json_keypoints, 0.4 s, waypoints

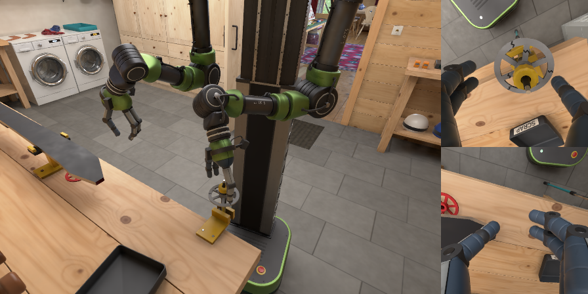R 378 -334 206, 0 0 -100, -18 98 0, 38, tips 0 -28 146, 12 27 147, -12 27 147. L 395 11 129, 0 0 -100, 66 75 0, 96, tips 0 58 146, 12 -56 147, -12 -55 147. Base. Camera 878 223 612, -76 -34 -56, -41 91 0
{"right": {"points": [378.9, -334.5, 326.0, 383.6, -362.4, 205.9, 373.3, -305.8, 206.1], "thumb": [0.0, -28.0, 145.7], "index": [11.5, 26.7, 146.9], "middle": [-11.5, 26.7, 146.9]}, "left": {"points": [395.1, 11.0, 249.5, 433.0, 54.5, 129.2, 356.0, -32.9, 129.7], "thumb": [0.0, 57.8, 145.8], "index": [11.5, -56.3, 146.9], "middle": [-11.5, -55.2, 146.7]}, "base": [0.0, 0.0, 0.000]}

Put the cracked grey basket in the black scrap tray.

{"right": {"points": [377.7, -334.0, 326.0, 383.3, -362.4, 206.1, 373.5, -305.5, 206.0], "thumb": [0.0, -27.7, 145.6], "index": [11.5, 26.7, 147.2], "middle": [-11.5, 26.7, 147.2]}, "left": {"points": [399.6, 24.5, 250.2, 427.2, 56.3, 130.3, 372.4, -6.6, 130.0], "thumb": [0.0, 40.2, 145.8], "index": [11.5, -38.3, 146.8], "middle": [-11.5, -36.3, 146.6]}, "base": [0.2, 0.0, 0.000]}
